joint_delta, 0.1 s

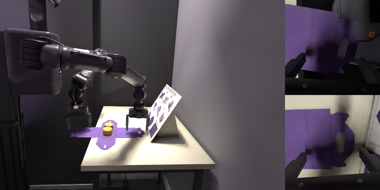R joints 84 0 -112 53 -72 9 -114, 548 -26 33, -5 -4 -100, 98 -20 -4, 110. L joints 90 14 -127 134 -65 -27 -77, 223 93 31, 6 4 -100, -98 19 -6, 110. Torso joints 732. Base. Camera 197 -996 471, 35 91 -22, 94 -35 5

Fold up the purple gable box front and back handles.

R483494491485515496496500 L480492483482511474491500 B500500500
